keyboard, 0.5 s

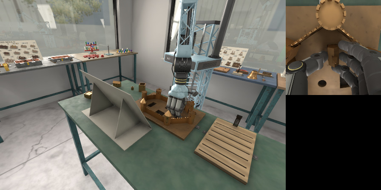R 219 442 625, 2 98 -17, -74 -10 -66, 22, tips 0 -23 176, 30 20 179, 0 22 179, -30 7 174. Base. Camera 483, 1 47 88, 100 -3 0

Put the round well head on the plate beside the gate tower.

> a17 r74 w22 i1 z19 thumb 0 -13 0 index 0 12 -1 middle 0 11 -1 ring 0 21 3
